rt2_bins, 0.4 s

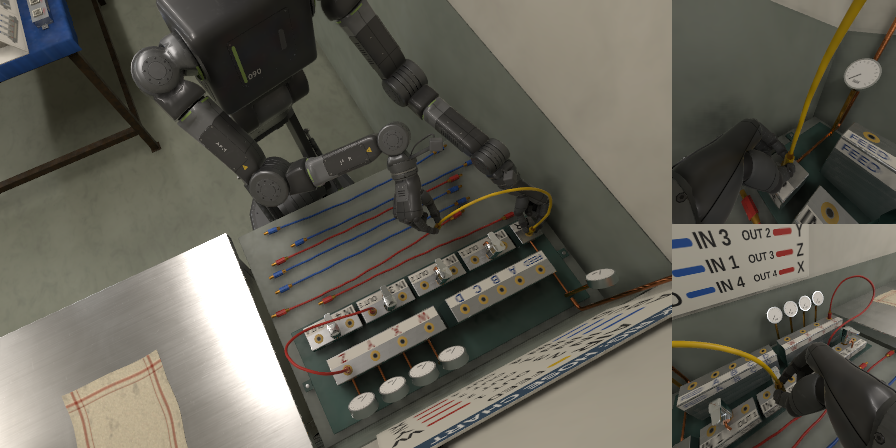R 584 78 196, 61 34 -72, 49 -87 0, 1, tips 15 36 124, 16 59 125, 6 45 63, -10 44 55, -22 42 51. L 719 314 56, 59 -40 -70, -60 -80 -6, 0, tips 18 -38 123, 16 -60 126, 7 -46 62, -10 -43 55, -22 -42 50. Base. Camera 748 -270 1076, -33 18 -93, 62 79 -7

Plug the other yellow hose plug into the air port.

0 129 128 128 128 128 128 255 128 128 128 128 128 128 128 128 128 128 128 128 128 128 128 130 129 135 128 128 128 255 128 128 128 128 128 128 128 128 128 128 128 128 128 128 128 128 128 128
